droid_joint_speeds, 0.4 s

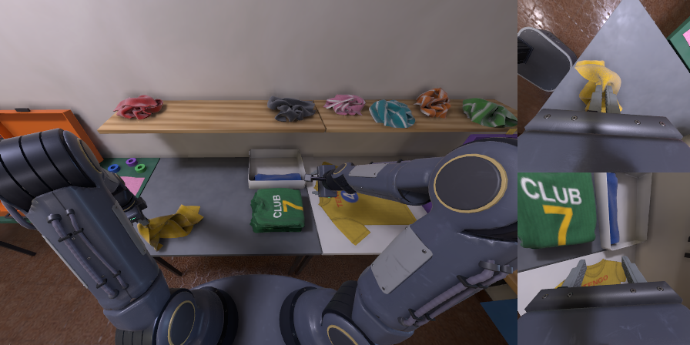R joints -36 19 -46 121 35 10 -135, 490 -227 221, 57 11 -81, 82 1 57, 66. L joints -4 27 -51 106 9 43 80, 361 450 141, 0 0 -100, 79 61 0, 7. Torso joints 519. Base. Head 0 48. Camera 51 1 771, 67 0 -74, 0 -100 0

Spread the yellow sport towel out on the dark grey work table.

[0.00, 0.00, 0.00, 0.00, 0.00, 0.00, 0.00, 0.40, 0.62, 0.20, 0.28, -0.01, 0.25, -0.29, -0.49, 0.96, 0.000, 0.000, 0.000, 0.000, 0.00, 0.00]
